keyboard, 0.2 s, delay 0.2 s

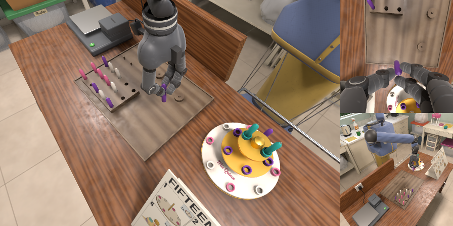R -17 362 291, 0 100 1, 72 -1 70, 2, tips 0 -13 177, 15 16 179, -15 7 176. Camera 594, 0 86 50, 100 0 0

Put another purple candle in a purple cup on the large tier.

> d40 r12 s23 e2 x2
